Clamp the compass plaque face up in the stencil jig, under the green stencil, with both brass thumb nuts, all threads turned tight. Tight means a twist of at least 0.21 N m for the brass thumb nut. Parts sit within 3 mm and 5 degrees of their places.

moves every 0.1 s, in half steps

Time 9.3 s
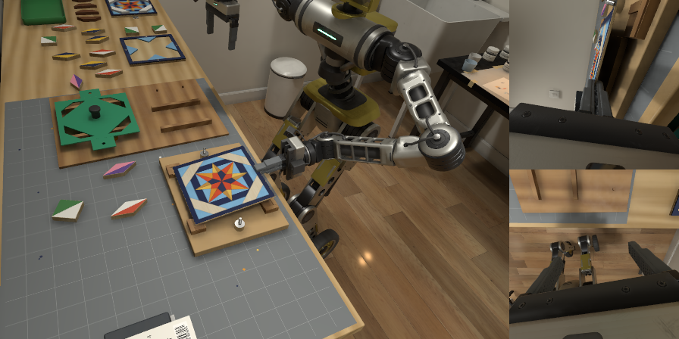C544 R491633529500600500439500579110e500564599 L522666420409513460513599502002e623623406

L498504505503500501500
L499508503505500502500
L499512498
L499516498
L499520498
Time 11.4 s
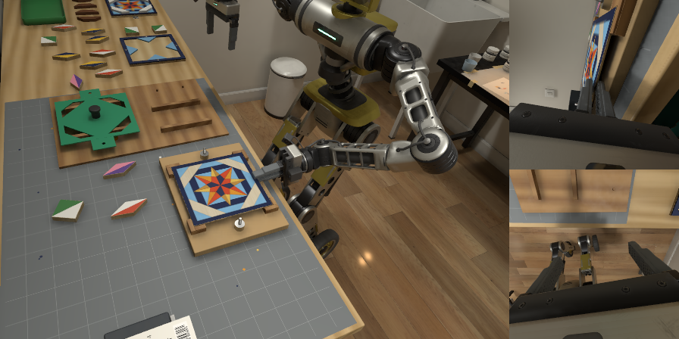C544 R491633529500600500439500579110e500564599 L522673420409513460512599505008e620626406

L525494510501500497500
L532484510503500496500
L529458492512492496500
L525432469524484494500
L532422443538474499500
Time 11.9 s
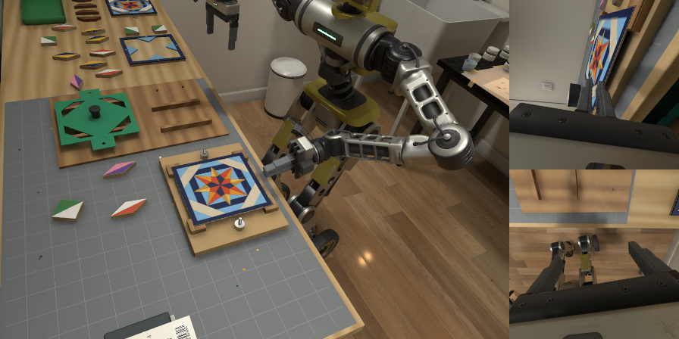C544 R491633529500600500439500579110e500564599 L529665418413520456515598515008e630621406

L539422424547466505500
L545424416551460507500
L545424416549458508500
L545424416548456509500
L546424415547454512500
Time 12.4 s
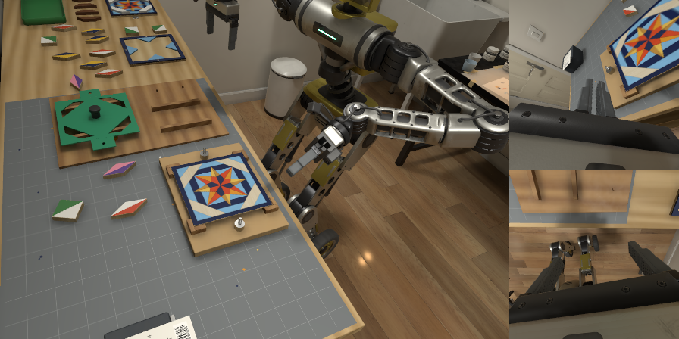C544 R491633529500600500439500579110e500564599 L539646399427536442498584555008e648611412

L545428421540454513500
L540436430535456511500
L531452446527466509500
L522468464519476506500
L511484483509488504500
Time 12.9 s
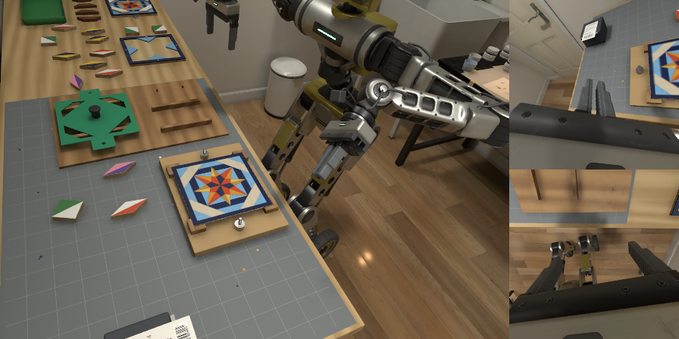C544 R491633529500600500439500579110e500564599 L550628380447551432465560572008e651608413

hold
L500500500500498500500
hold
hold
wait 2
L499502498
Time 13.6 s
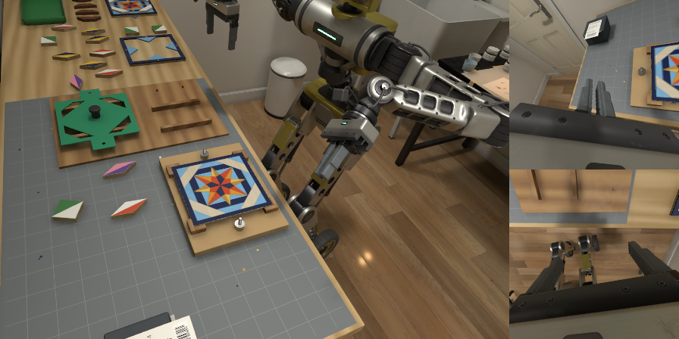C544 R491633529500600500439500579110e500564599 L550628380448551431463559572008e650608413

hold
hold
hold
B503500504
B510500517
B520501535
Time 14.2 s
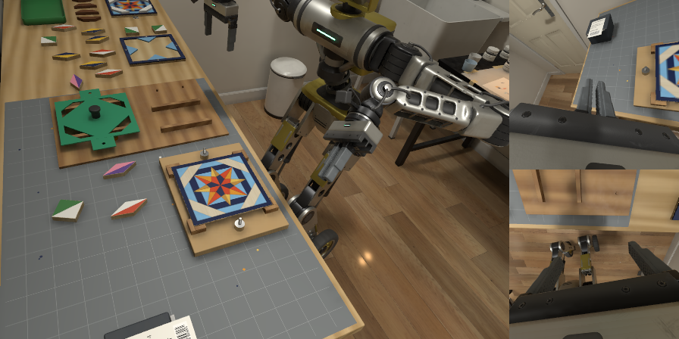C544 R489633525500600500436500577110e498564597 L553627377451551430460559571008e651608413

L501504497 B529501551
R500500496 L503504496 B535502560
B537502564
R499500498 L502500499 B535502562
B530502553
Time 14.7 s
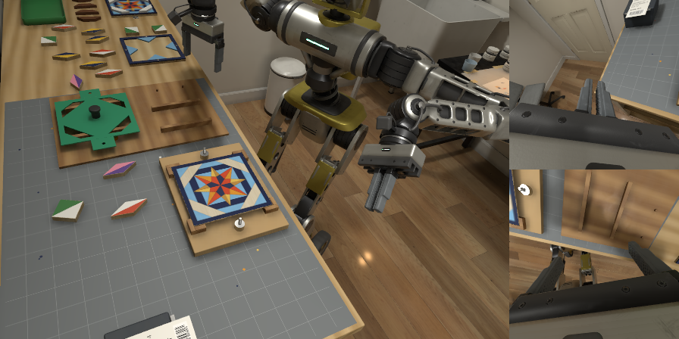C544 R480633492500600500422500563110e473564562 L573628360466552421447558561008e663608417

B523501539
L498498501 B513500522
hold
R501500506 L497498504
hold
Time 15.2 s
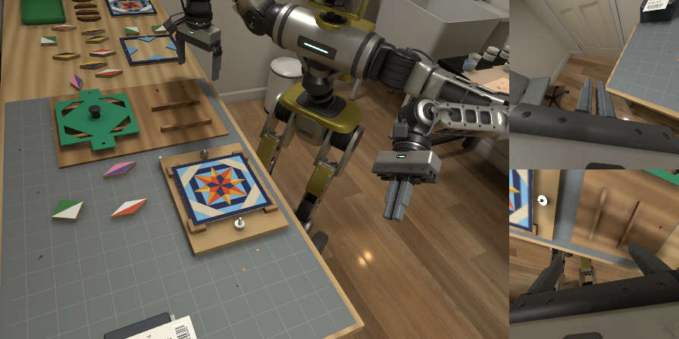C544 R479633480500600500417500556110e466564549 L581628355472551419442559557008e666608418

R500500500
hold
hold
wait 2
R496498500498502501500
R487494500498504501500
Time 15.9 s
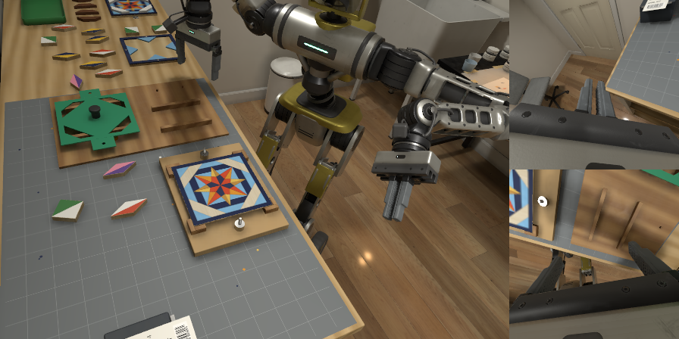C544 R478633480499600499418500557110e466564550 L581628355472552419442559557008e666608418

R477490503496506500500
R466488504493508499500e502508526
R458486506491510500500e505508531
R450482508489512501500e504512534
R441482512489516501500e502518539
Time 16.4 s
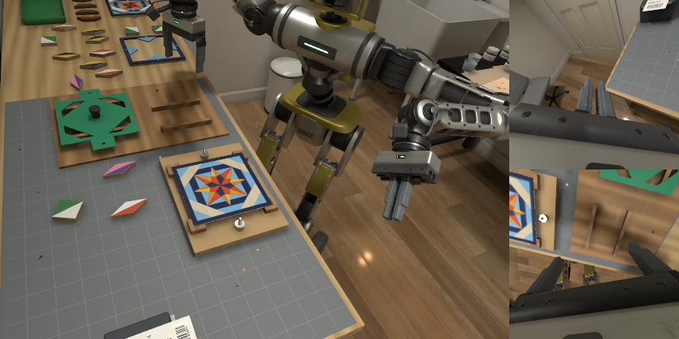C544 R467629481499600492424505564110e466567557 L581628355472552419442559557008e666608418

R435482518488518499500e501524542
R431484524486518498500e501532546
R427486529486518498500e500538547
R424490532485518497500e499542546
R423498535485516497500e497548542
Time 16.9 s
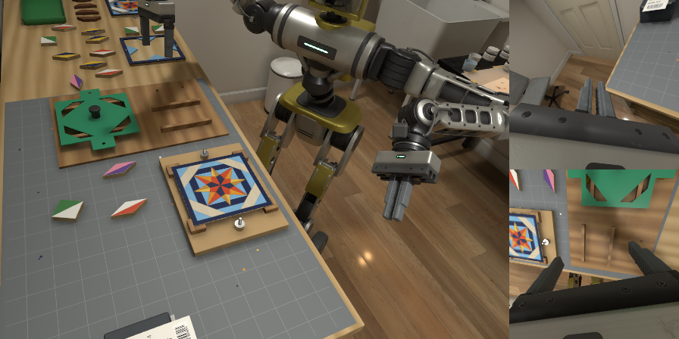C544 R450625487500598480435515574110e466576569 L581628355472551419442559557008e666608418

R425508538486516494500e495554539
R430518538486516491500
R435528536488512490500
R440538531488510490500e488566515
R445546524490506489500e483572506
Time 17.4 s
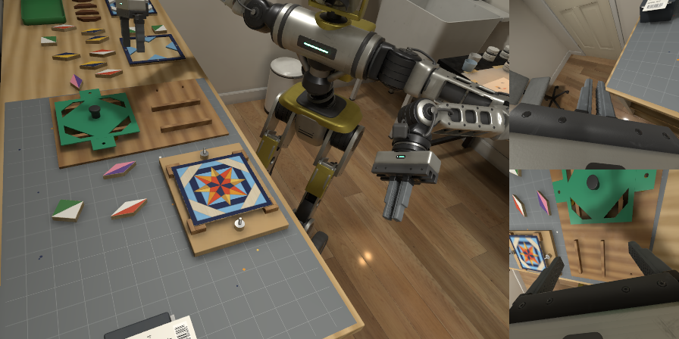C544 R430632498505594466447532579110e464592577 L581628355472552419442558557008e666608418

R452554511492502488500e479570495
R460560500494500488500e476564483
R468562490496496488500e476560476
R475560481500492491500e474554466
R479558472501488493500
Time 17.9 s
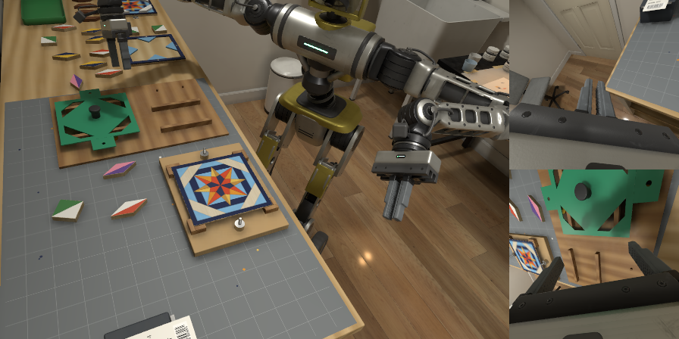C544 R420648496517591463448540575110e457610572 L581628355472551419442559557008e666608418

R484554464502486495500e472548449
R487546457505484497500e474528446
R488534455507482501500e475506443
R488526455509480504500e476498440
R487518457511480508500e478492439
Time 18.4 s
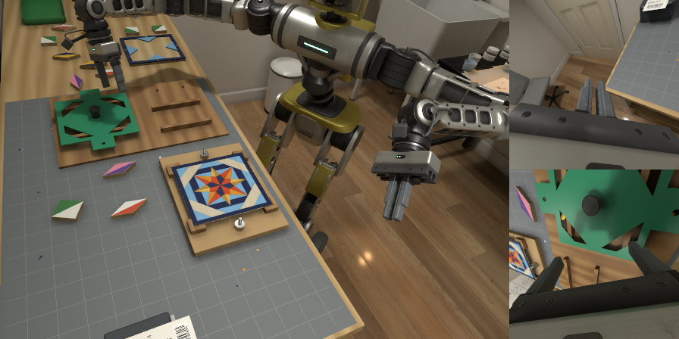C544 R417658484523593471436537568110e451616556 L581628356472552419442559557008e666608418

R488510459514482509500e482490439
R484500464514482511500e484480438
R482492469513482511500e488474446
R480484474512484514500e491476453
R477480478513488516500e497476454
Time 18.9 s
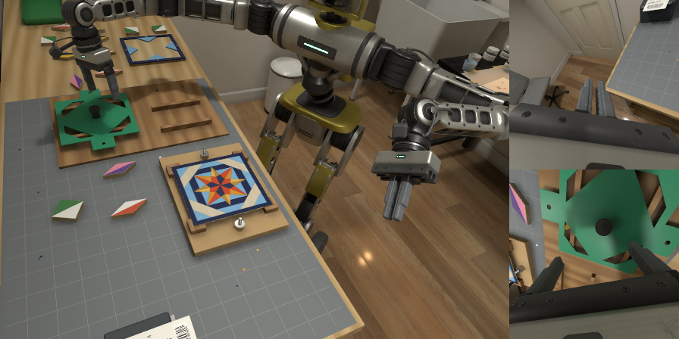C544 R412657475516598486423521560110e447611541 L581628355472551419442559557008e666608418

R477478482513490516500e497472459
R477474487512490514500e501468466
R479472490512492514500e502468470
R481472494509494513500e502474477
R484476495507496510500e504478482
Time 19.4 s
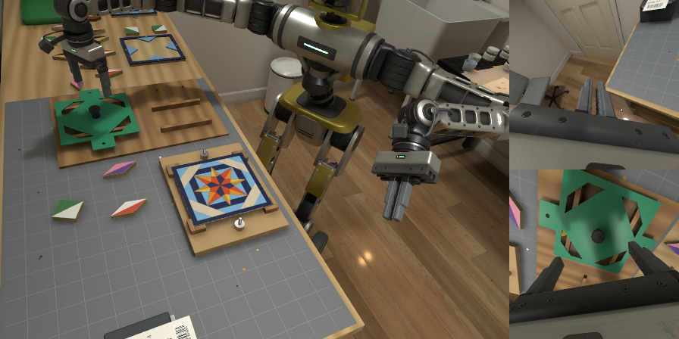C544 R406650472504600497417505555110e447604532 L581628355472552419442559557008e666609418

R487480497506496508500
R492486497504498507500
R495490498502498504500
hold
hold
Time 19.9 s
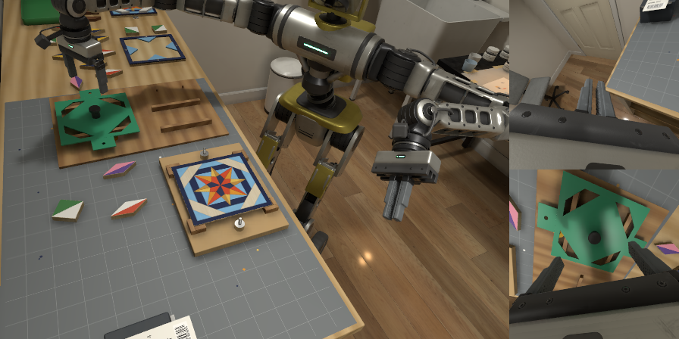C544 R405647472500600500415500553110e448601529 L581628355472552419442559557008e666609418

hold
R501524502500500500460
R501548502500500500460
R499566503500500500460
R498572501501500502470
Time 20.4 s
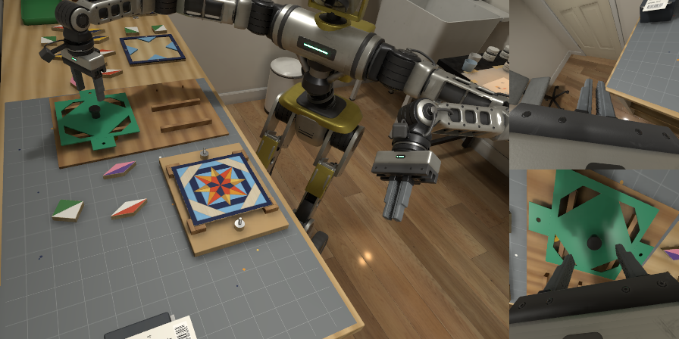C544 R405658472500600500415500553055e447604530 L581628355472552419442559557008e666609418

R500572500
R500564500
R501552502e498514501
R501538502e500508500
R500520500e500504500
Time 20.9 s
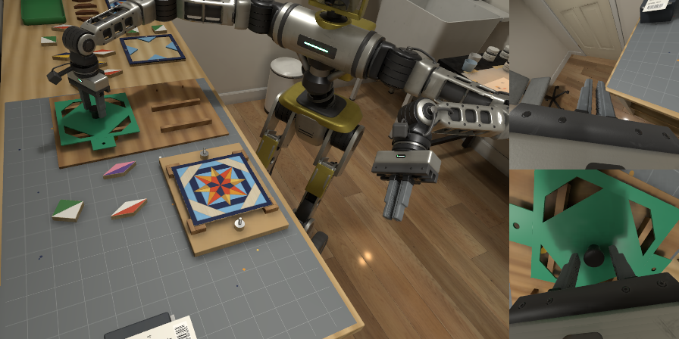C544 R405672473499600501415499553050e447609531 L581628356472551419442559557008e666608418

Re501500497
hold
hold
R500500500500500500460
R500500500500500500460
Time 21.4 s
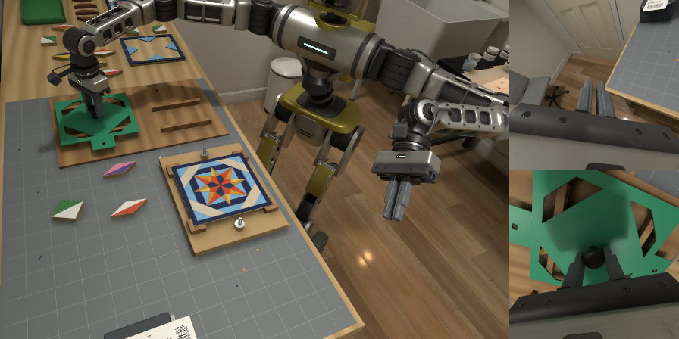C544 R405672472499600500415499553031e447609530 L581628355472551419442559557008e666609418

R500500500500500500468
hold
R502496499
R504478498
R511458495
R534450478
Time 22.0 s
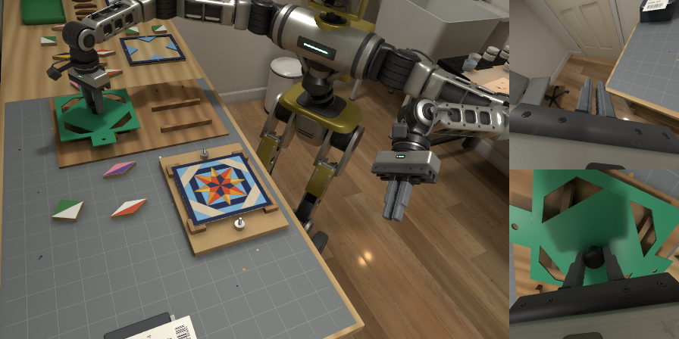C544 R406668472499600500415499553031e447608531 L581628355472552419442559557008e666609418

R560456460
R582472445
R594488438500502500500
R599498435e502492470
R601498435e504490460
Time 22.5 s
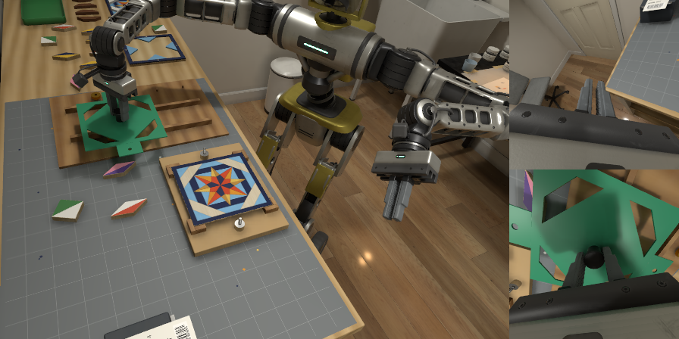C544 R430662456499600501416499554031e447605527 L581628355472551419442559557008e666608418

R599496435e506492450
R599498435e508496446
R599498435e512496440
R599498435e517494433
R599496435e522492433
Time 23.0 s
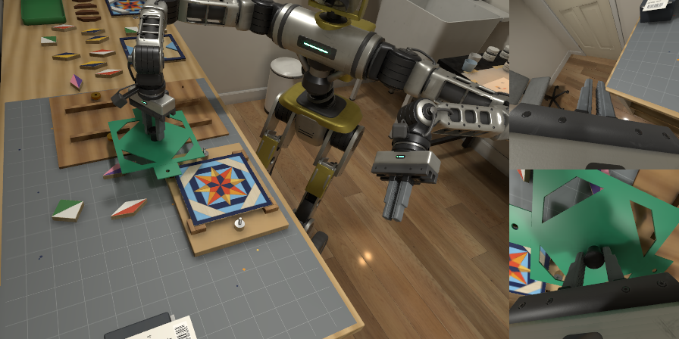C544 R457661439499600501416499554031e450604512 L581628355472552419442559557008e666608418

R599496435e528492427
R599496435
R599498435500502500500
R599496435
R598496436
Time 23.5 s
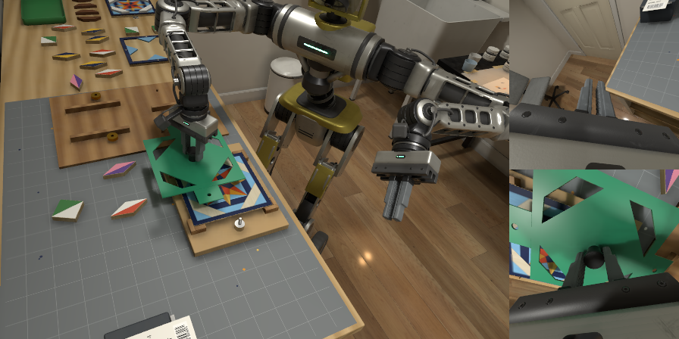C544 R484660421499600501417499555031e460603491 L581628355472552419442559557008e666609418

R592498439e557498428
R584500445e557498437
R559510461e544502455
R534518478
R512514492
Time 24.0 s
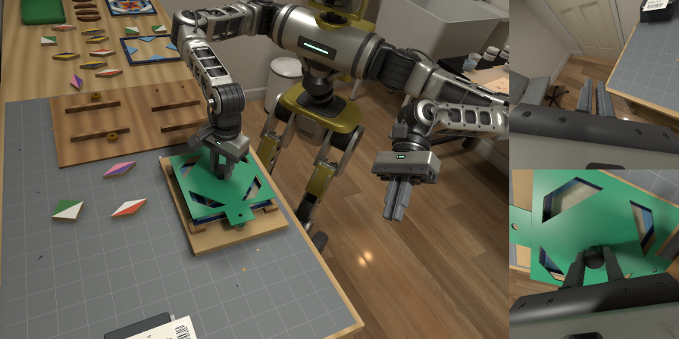C544 R501663411499600501416499555031e473604477 L581628355472552419442559557008e666608418

hold
hold
hold
R500504500
R500508500500498500500
R498510501500500500500
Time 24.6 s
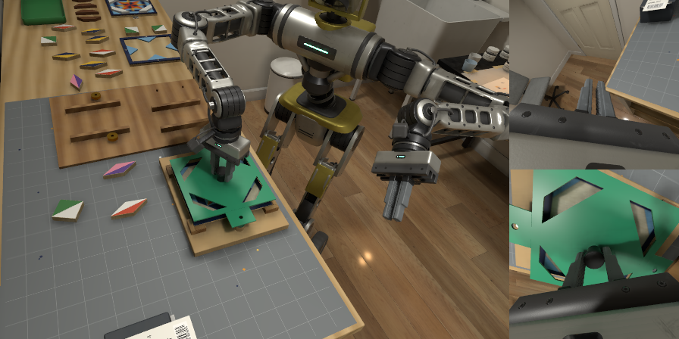C544 R501664410499600500416499554031e473605477 L581628355472552419442559557008e666608418

R498512501500502500500
R498516501
R498520501
R496518500
R497512499
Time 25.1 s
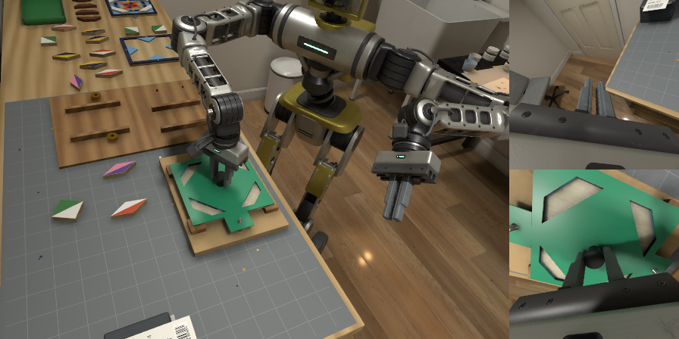C544 R500669411499600500416499555031e473607477 L581628355472552419442559557008e666608418

R502506499
R506504499
R504508500
R500506500
R500504500500500500500
hold
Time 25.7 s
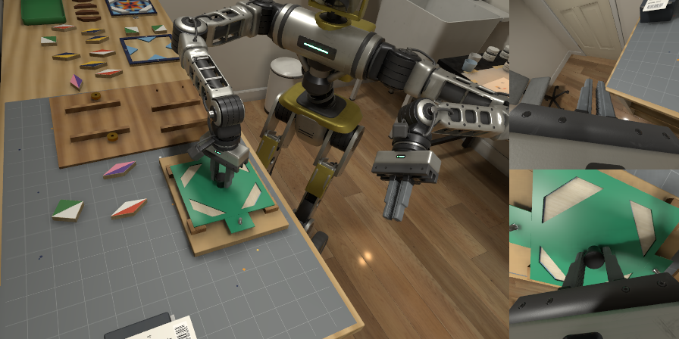C544 R501670411499600500416499555031e473608476 L581628356472551419442559557008e666608418

hold
R500506500500500500515
hold
hold
hold
R500484500
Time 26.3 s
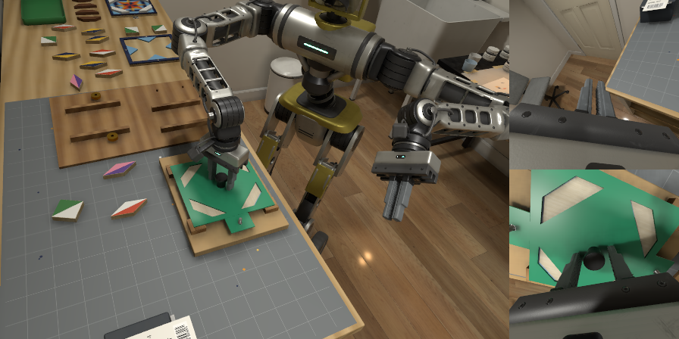C544 R501671411499600500417499555046e473608476 L581628355472552419442559557008e666608418

R498462501
R486442507502494499500
R467436519504488500500e483466520
R439450534508478498500e473468530
R413480549513468498500
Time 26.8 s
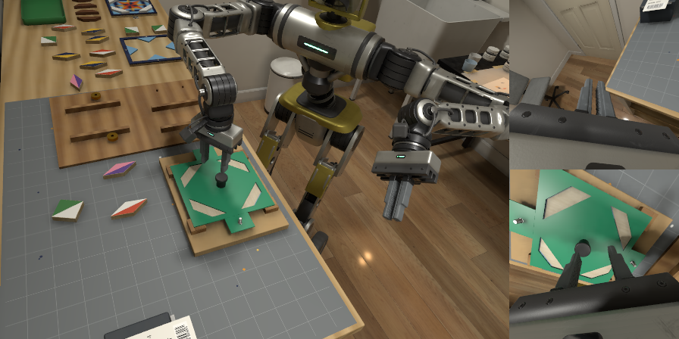C544 R493657414499600503412498547046e469601481 L581628355472551419442559557008e666608418

R395504558515462499500
R389514564515460499500
R389514564515460499500
R388514562515458499500e469504545
R388514562515458499500e474500538
